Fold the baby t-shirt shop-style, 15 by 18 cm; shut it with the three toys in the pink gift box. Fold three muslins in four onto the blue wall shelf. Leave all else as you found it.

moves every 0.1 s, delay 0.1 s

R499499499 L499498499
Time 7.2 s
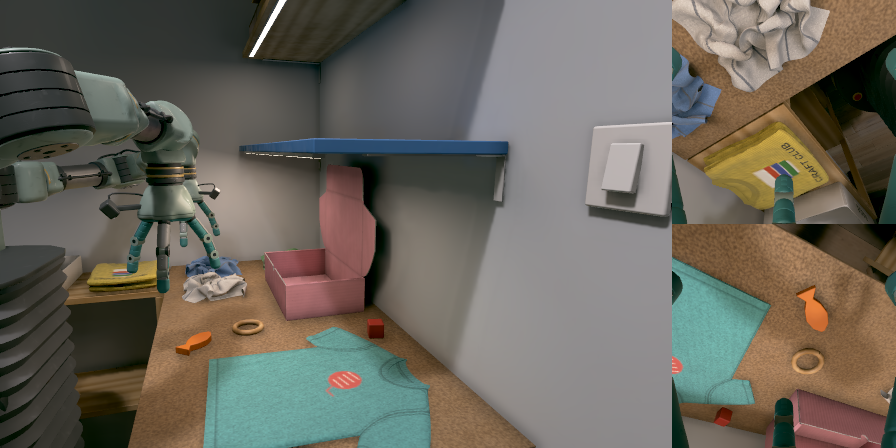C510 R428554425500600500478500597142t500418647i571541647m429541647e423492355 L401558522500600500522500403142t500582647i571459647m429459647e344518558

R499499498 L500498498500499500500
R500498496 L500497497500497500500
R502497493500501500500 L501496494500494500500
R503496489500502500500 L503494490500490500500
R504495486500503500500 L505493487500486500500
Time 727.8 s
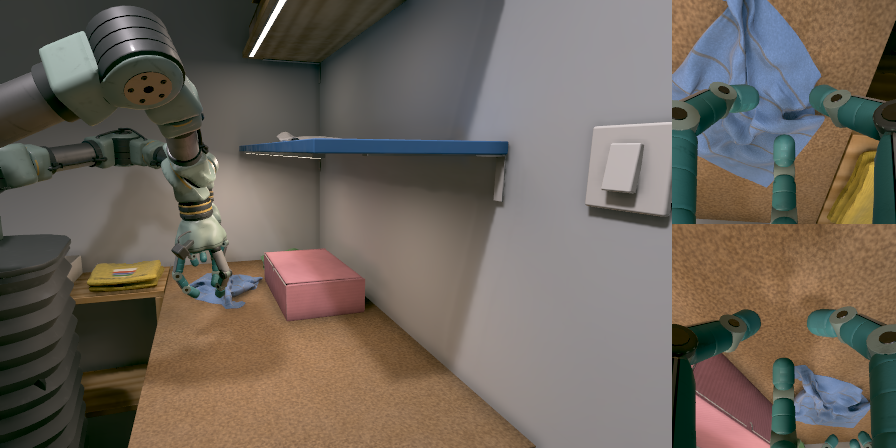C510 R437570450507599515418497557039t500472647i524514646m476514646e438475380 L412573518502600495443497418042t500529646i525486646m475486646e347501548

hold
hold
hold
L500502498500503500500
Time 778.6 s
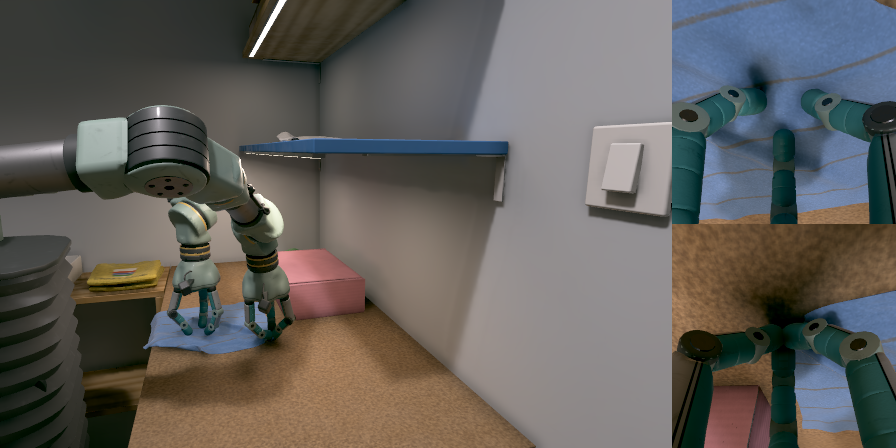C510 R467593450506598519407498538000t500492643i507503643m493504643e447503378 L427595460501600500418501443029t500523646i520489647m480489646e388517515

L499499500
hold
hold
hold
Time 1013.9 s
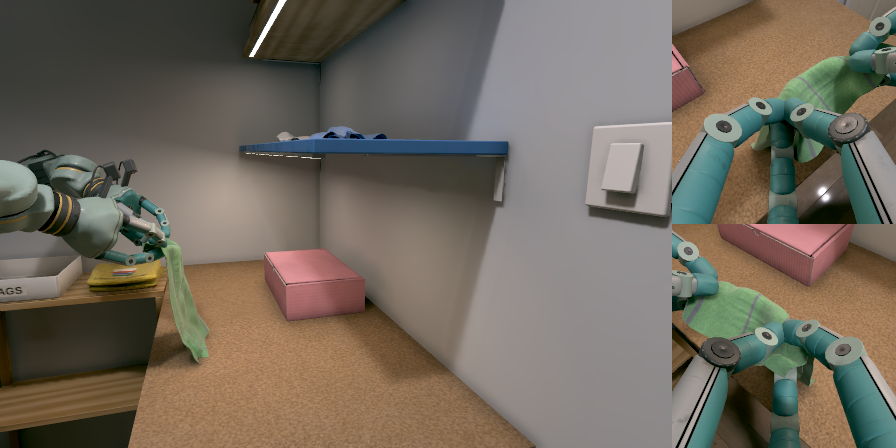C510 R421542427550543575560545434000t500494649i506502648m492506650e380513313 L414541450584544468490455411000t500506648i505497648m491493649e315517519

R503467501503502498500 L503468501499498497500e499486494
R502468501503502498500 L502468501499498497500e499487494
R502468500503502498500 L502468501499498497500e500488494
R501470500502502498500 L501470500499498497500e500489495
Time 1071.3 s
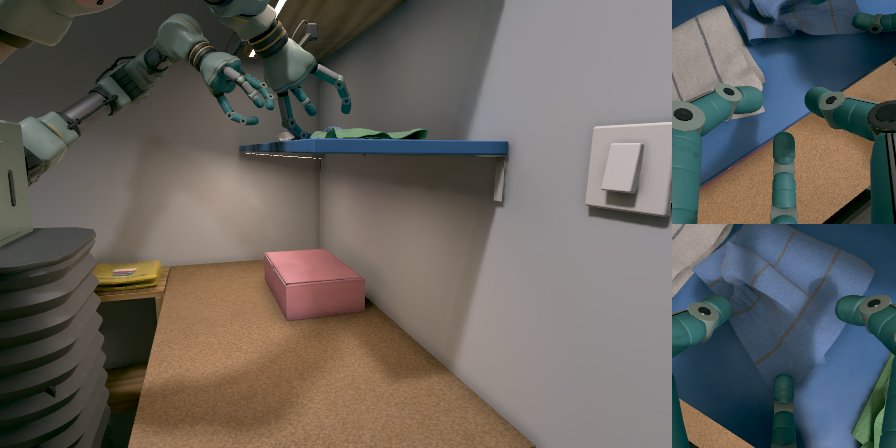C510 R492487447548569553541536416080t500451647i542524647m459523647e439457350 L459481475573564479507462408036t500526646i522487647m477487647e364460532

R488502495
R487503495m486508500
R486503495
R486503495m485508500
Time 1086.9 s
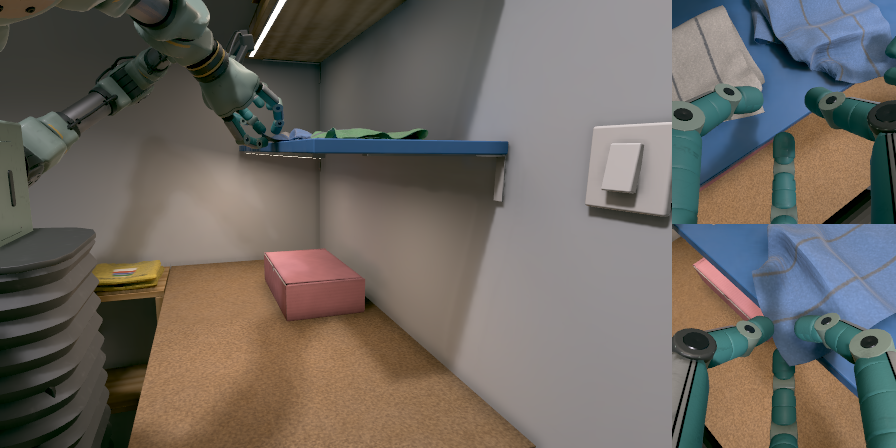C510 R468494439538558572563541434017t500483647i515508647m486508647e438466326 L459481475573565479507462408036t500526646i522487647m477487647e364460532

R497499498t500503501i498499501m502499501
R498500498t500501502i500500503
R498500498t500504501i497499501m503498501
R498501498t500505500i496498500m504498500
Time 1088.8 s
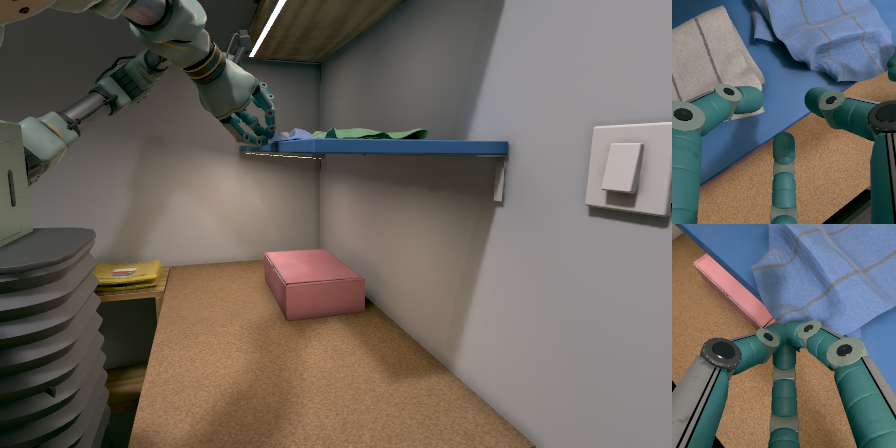C510 R467495438538558572563541434000t500495648i506503649m493505649e438467325 L459481475573564479507462408036t500526646i522487647m477487647e364460532

R493492498
R491490497e495493498
R489489496
R488490496
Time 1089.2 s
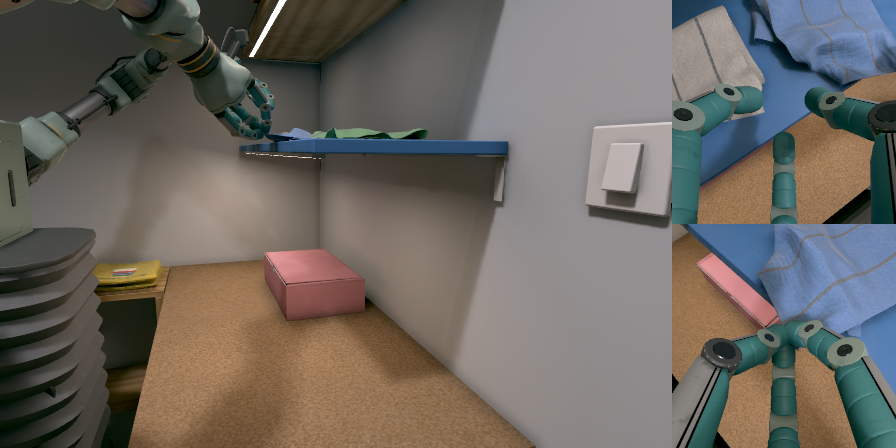C510 R465492437538558572563541434000t500496647i507504649m495503648e437465324 L459481475573565479507462408036t500526646i522487647m477487647e364460532

R488491496
R488491496
R487492496
R486493496
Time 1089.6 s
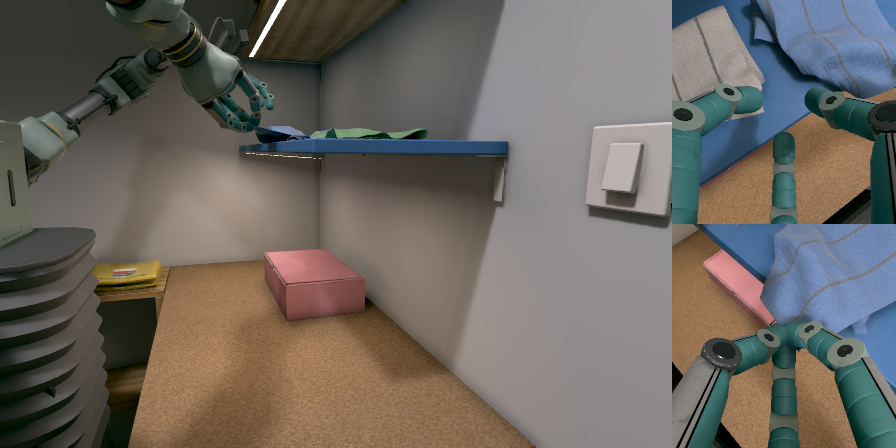C510 R461489435538558572563541434000t500496647i506504649m494503648e434463323 L459481475573564479507462408036t500526646i522487647m477487647e364460532

R488494496
R491496497
hold
hold
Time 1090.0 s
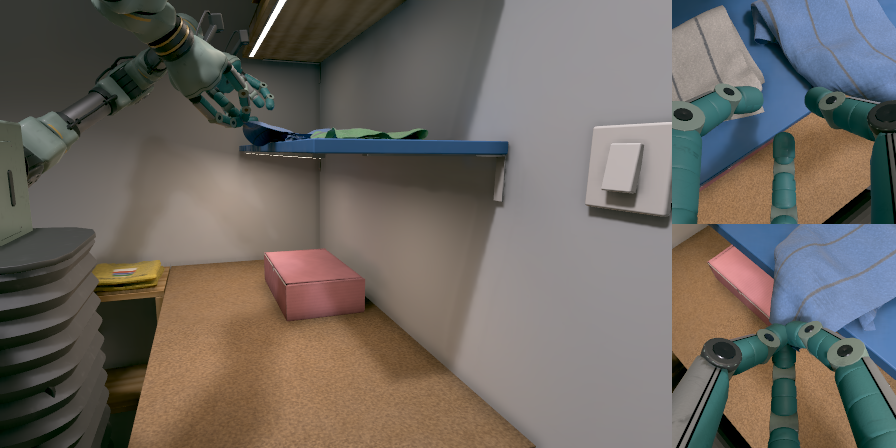C510 R457488434538558572563541434000t500496647i506504649m494503648e433461322 L459481475573564479507462408036t500526646i522487647m477487647e364460532

hold
hold
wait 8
B496500500
B485500500
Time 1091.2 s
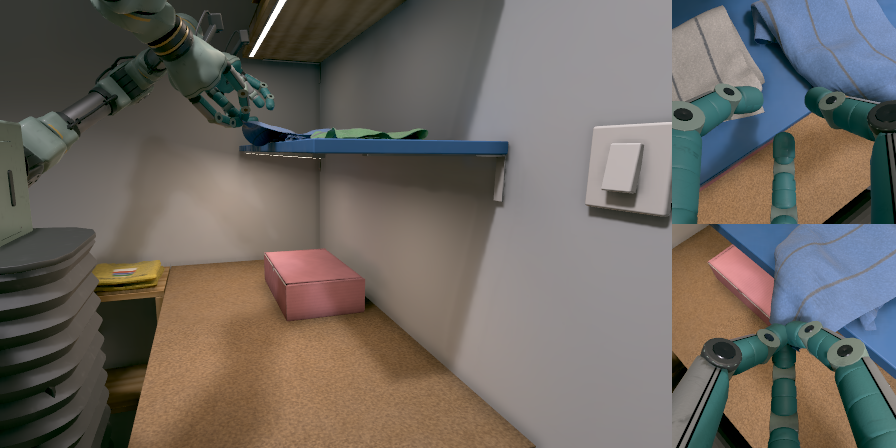C510 R457488434538558572563541434000t500496647i506504649m494503648e433461322 L459481475573565479507462408036t500526646i522487647m477487647e364460532

B471500500
R492495497 B458500500
B448500500
B441500500
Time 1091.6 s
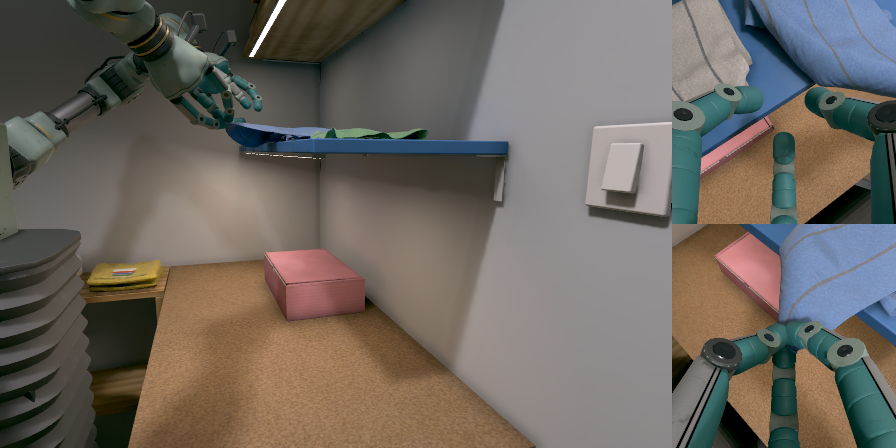C510 R447488431537558572563541434000t500496647i506504649m494503648e422461318 L450481472573565479507462408036t500526646i522487647m477487647e353459529

B439500500
B441500500
B448500500
B457500500
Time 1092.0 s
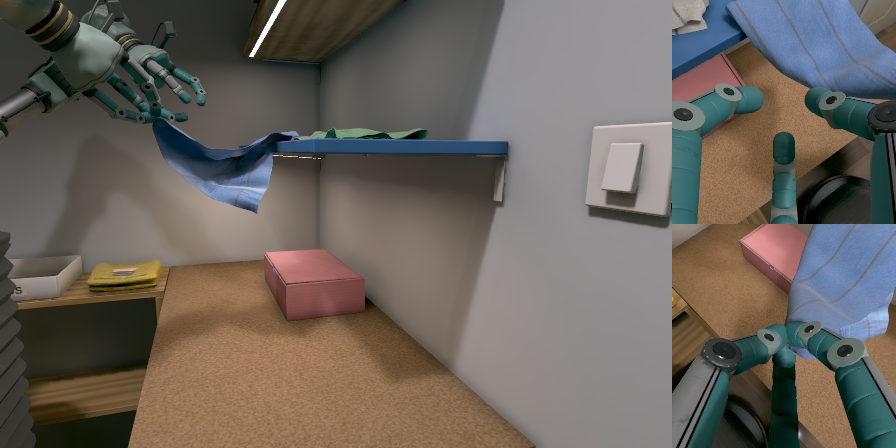C510 R418487421538558572563541434000t500496647i506504649m494503648e393461308 L421480462574564479507462408036t500526646i522487647m477487647e324460519

B469500500
B483500500
hold
hold
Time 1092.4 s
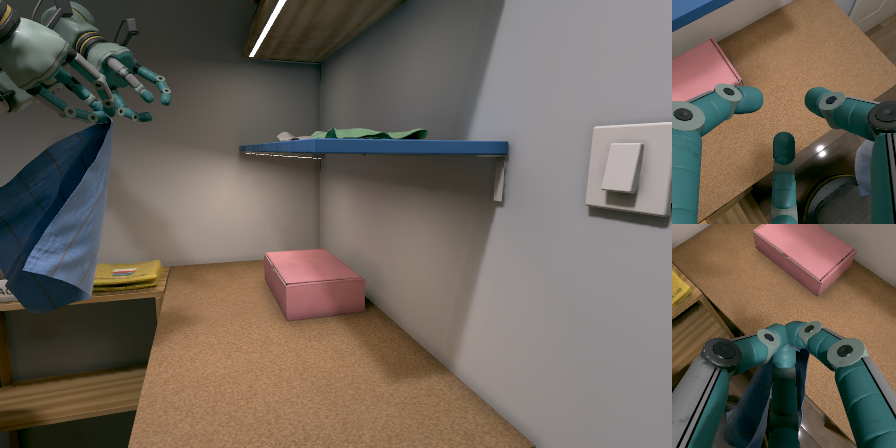C510 R407487418538557572563541434000t500496647i506504649m494503648e384461306 L410480459574564479507462408036t500526646i522487647m477487647e316460516

hold
hold
hold
hold
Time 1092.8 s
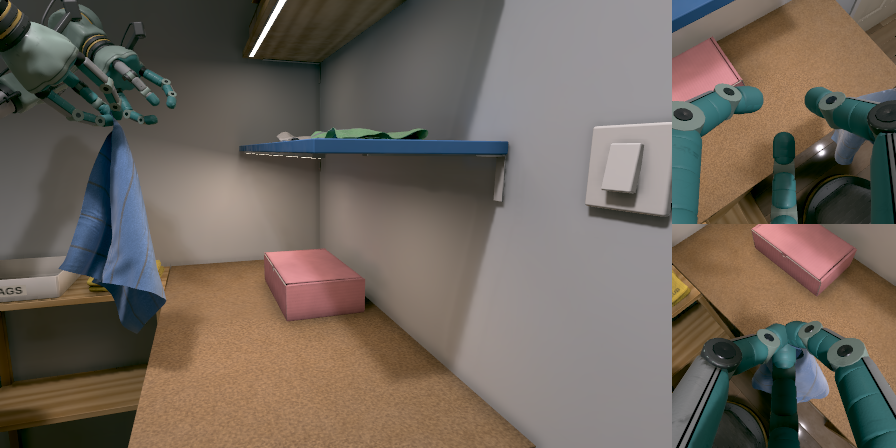C510 R409488419538558572563541434000t500496647i506504649m494503648e384461306 L412481459573565479507462408036t500526646i522487647m477487647e316460516

hold
hold
hold
hold
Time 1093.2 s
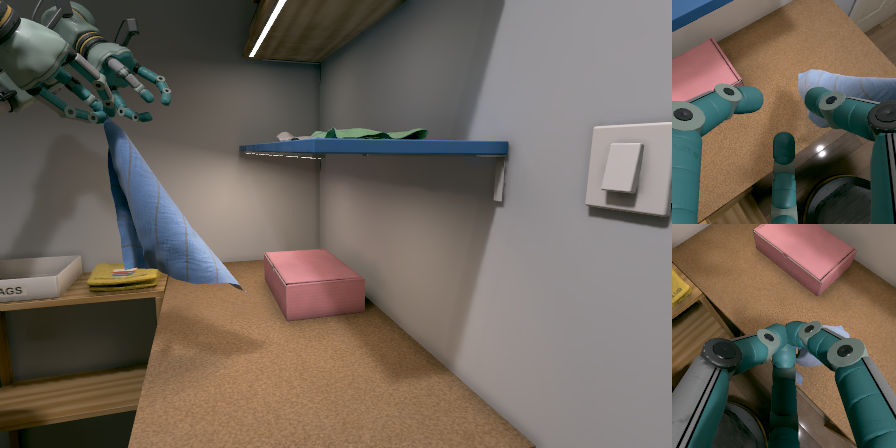C510 R408487418538558572563541434000t500496647i506504649m494503648e384461306 L411481459574564479507462408036t500526646i522487647m477487647e316460516

hold
hold
hold
hold
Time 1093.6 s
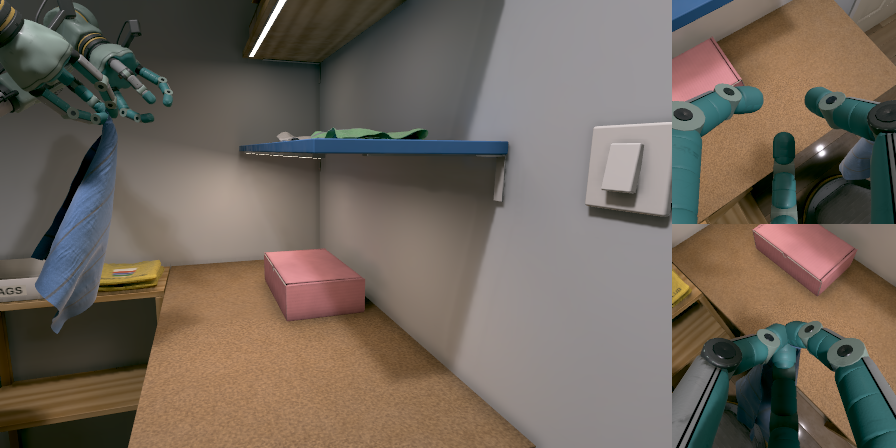C510 R408488418538558572563541434000t500496647i506504649m494503648e384461306 L411481459573565479507462408036t500526646i522487647m477487647e316460516

hold
hold
hold
hold
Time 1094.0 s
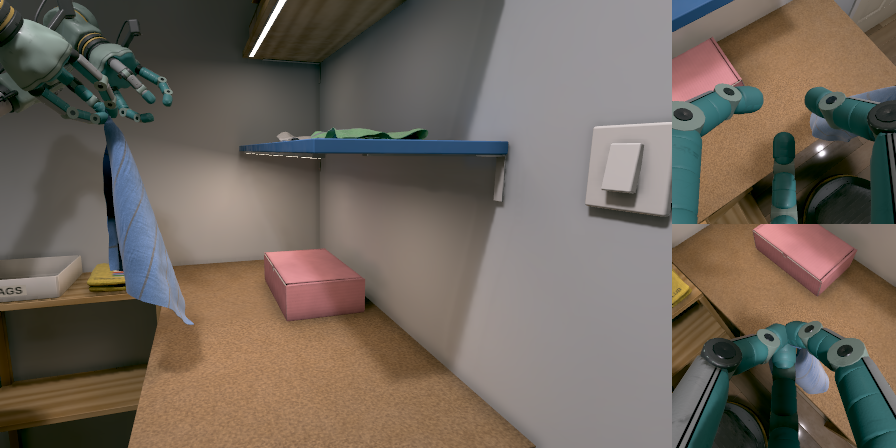C510 R408488418538558572563541434000t500496647i506504649m494503648e384461306 L411481459573565479507462408036t500526646i522487647m477487647e316460516

hold
hold
hold
hold
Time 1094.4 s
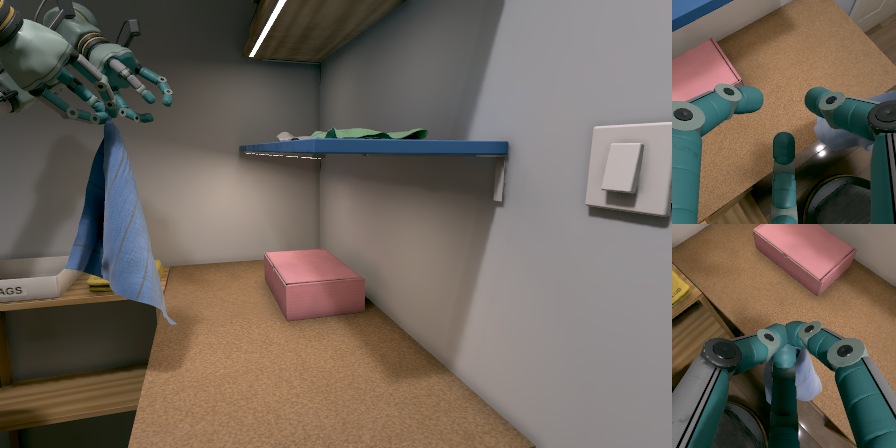C510 R408488418538558572563541434000t500496647i506504649m494503648e384461306 L411481459573564479507462408036t500526646i522487647m477487647e316460516

hold
hold
hold
hold
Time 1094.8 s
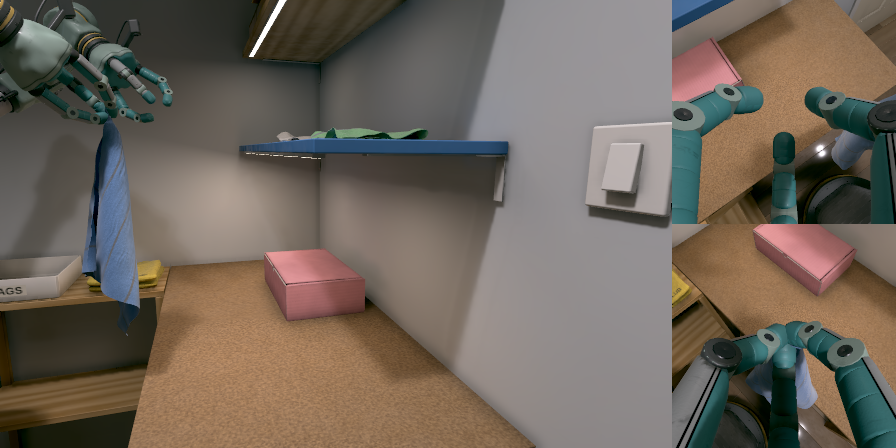C510 R408488418538558572563541434000t500496647i506504649m494503648e384461306 L411481459573565479507462408036t500526646i522487647m477487647e316460516

hold
hold
hold
hold
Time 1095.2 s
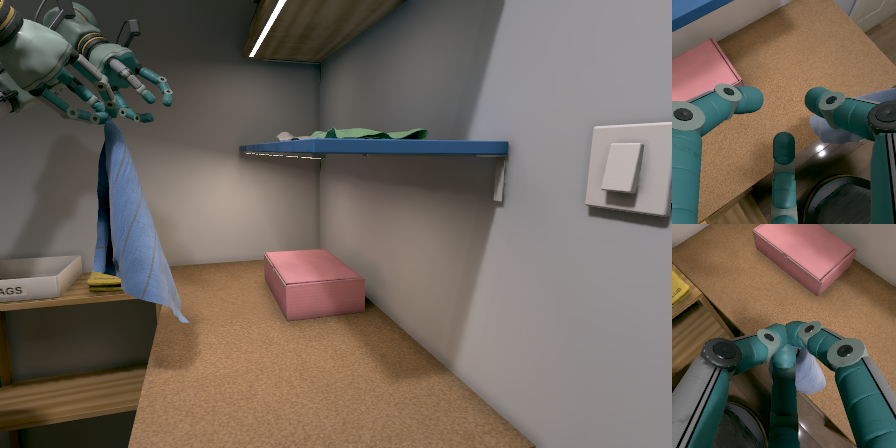C510 R408488418538558572563541434000t500496647i506504649m494503648e384461306 L411481459573565479507462408036t500526646i522487647m477487647e316460516

hold
hold
hold
hold
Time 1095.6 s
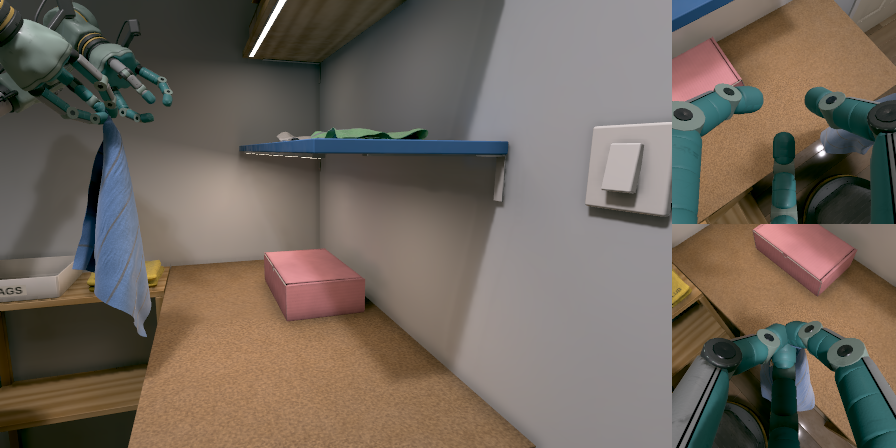C510 R408488418538558572563541434000t500496647i506504649m494503648e384461306 L411481459573565479507462408036t500526646i522487647m477487647e316460516

hold
hold
hold
hold
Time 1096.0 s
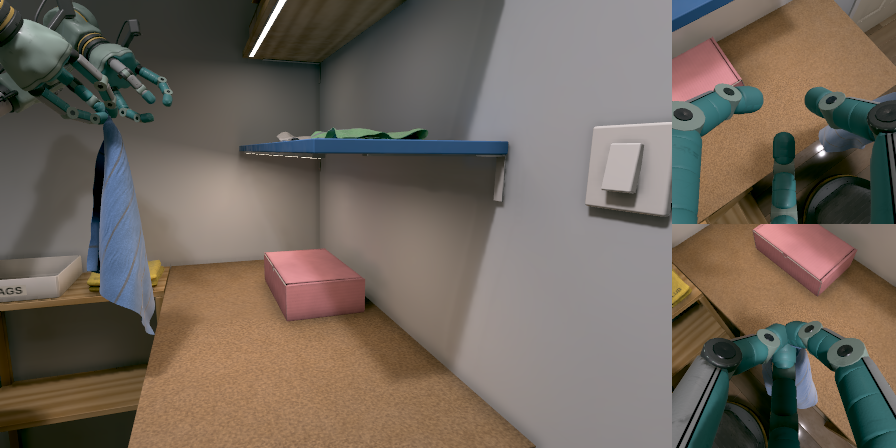C510 R408488418538558572563541434000t500496647i506504649m494503648e384461306 L411481459573565479507462408036t500526646i522487647m477487647e316460516

hold
hold
hold
hold
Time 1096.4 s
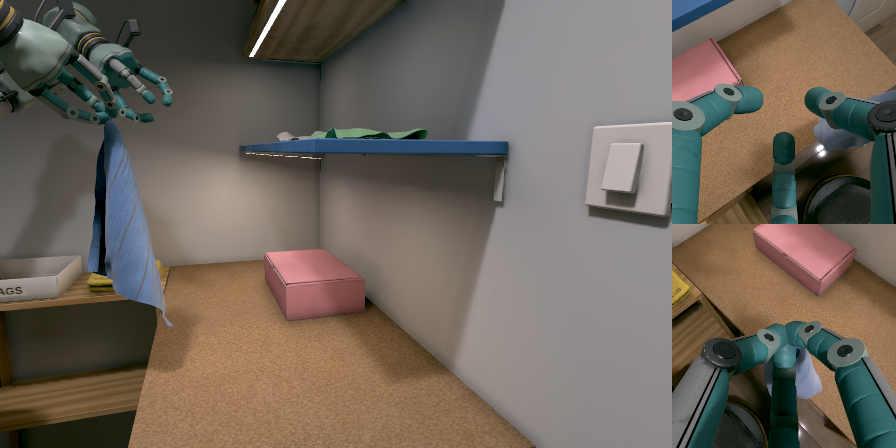C510 R408488418538558572563541434000t500496647i506504649m494503648e384461306 L411481459573565479507462408036t500526646i522487647m477487647e316460516

hold
hold
hold
hold
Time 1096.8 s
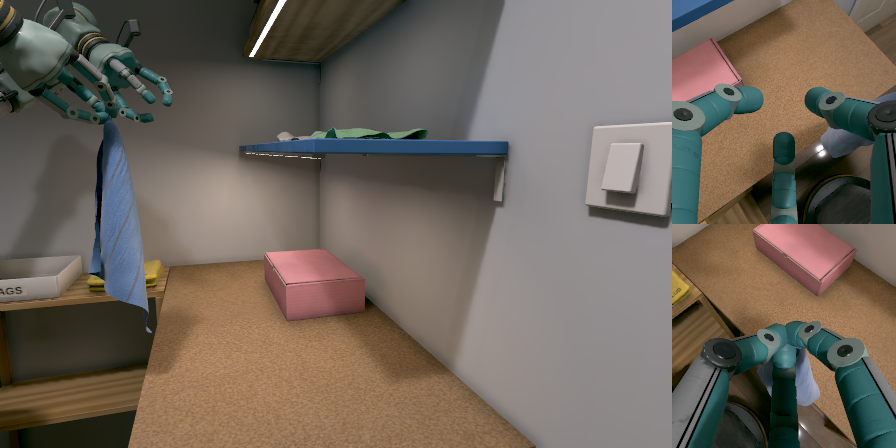C510 R408488418538558572563541434000t500496647i506504649m494503648e384461306 L411481459573565479507462408036t500526646i522487647m477487647e316460516

hold
hold
hold
hold
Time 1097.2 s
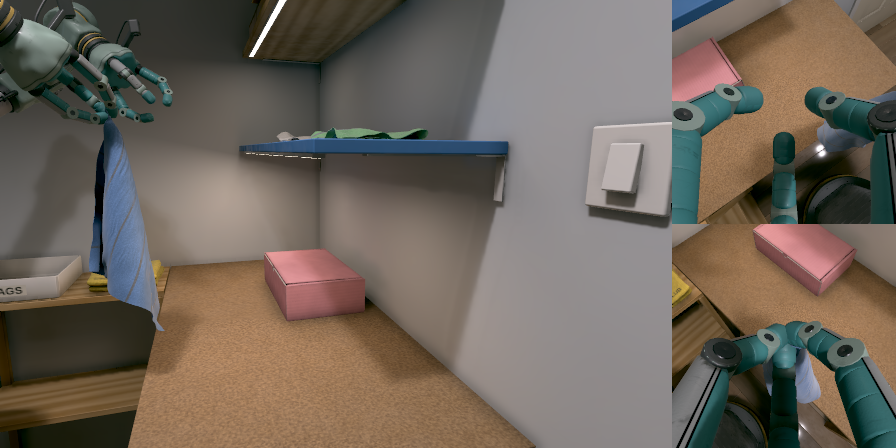C510 R408488418538558572563541434000t500496647i506504649m494503648e384461306 L411481459573565479507462408036t500526646i522487647m477487647e316460516

hold
hold
hold
hold
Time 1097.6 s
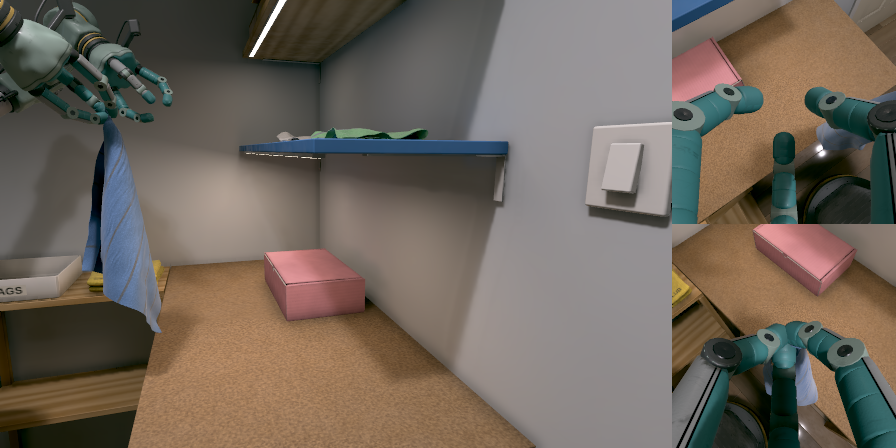C510 R408488418538558572563541434000t500496647i506504649m494503648e384461306 L411481459573565479507462408036t500526646i522487647m477487647e316460516

hold
hold
hold
hold
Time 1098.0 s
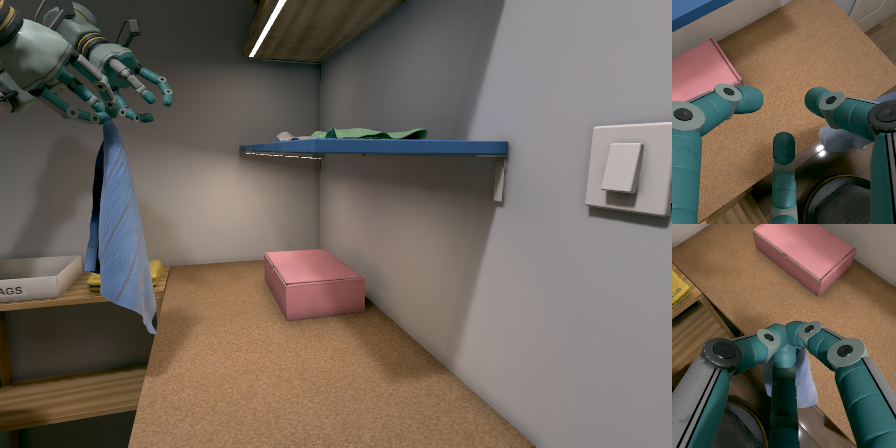C510 R408488418538558572563541434000t500496647i506504649m494503648e384461306 L411481459573564479507462408036t500526646i522487647m477487647e316460516

hold
hold
hold
hold
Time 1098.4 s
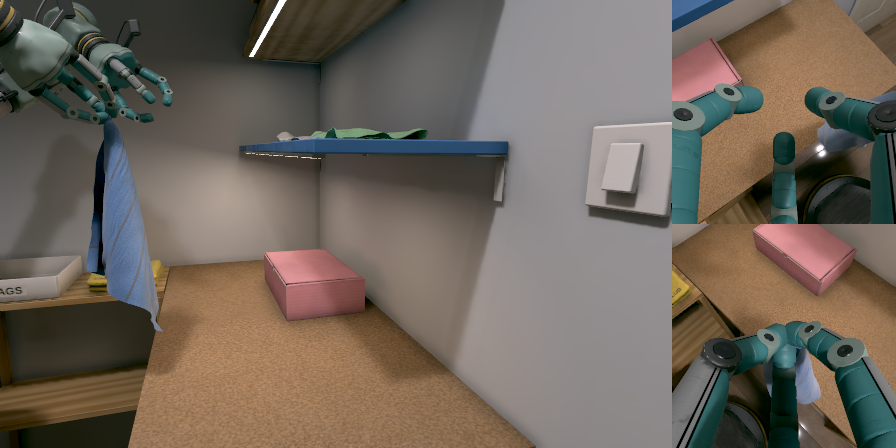C510 R408488418538558572563541434000t500496647i506504649m494503648e384461306 L411481459573564479507462408036t500526646i522487647m477487647e316460516

hold
hold
hold
hold
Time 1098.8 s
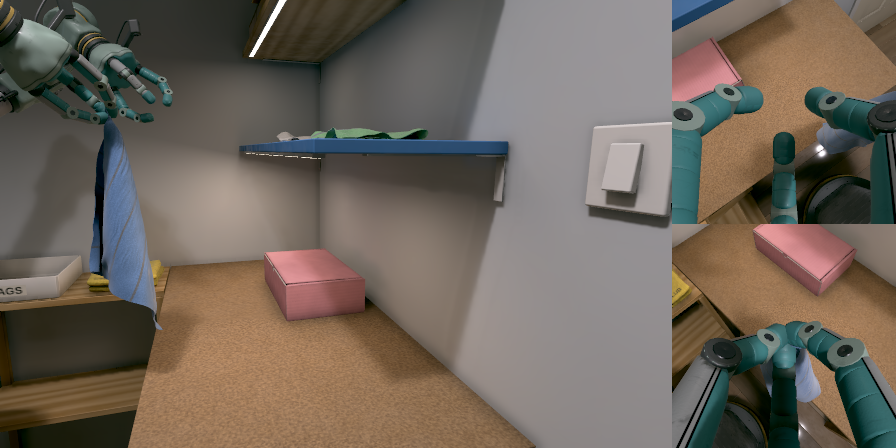C510 R408488418538558572563541434000t500496647i506504649m494503648e384461306 L411481459573564479507462408036t500526646i522487647m477487647e316460516

hold
hold
hold
hold
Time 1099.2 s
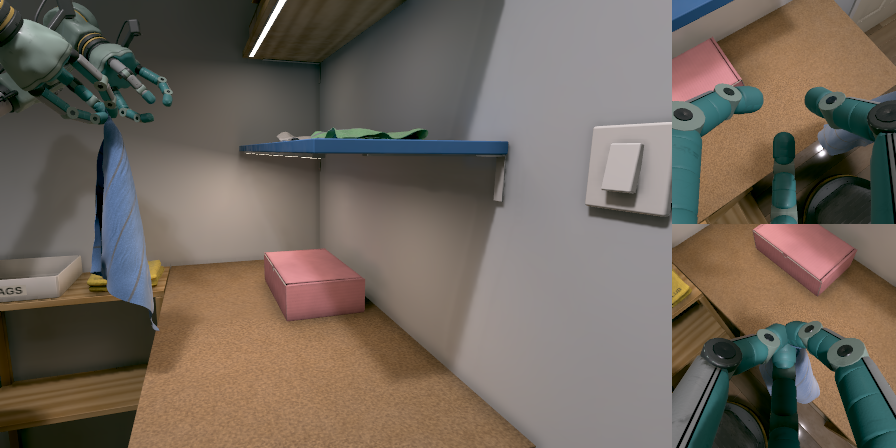C510 R408488418538558572563541434000t500496647i506504649m494503648e384461306 L411481459573565479507462408036t500526646i522487647m477487647e316460516

hold
hold
hold
hold
